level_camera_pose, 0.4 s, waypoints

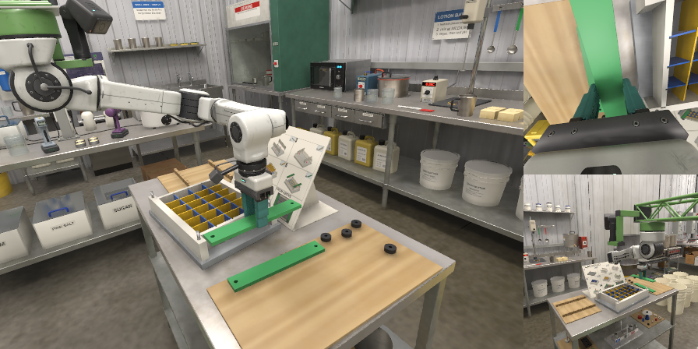R -43 390 642, -1 100 -2, -59 1 81, 43. Base. Camera 526, -3 39 92, 100 7 0
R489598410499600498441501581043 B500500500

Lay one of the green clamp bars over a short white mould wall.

R477597428498600498441500581033
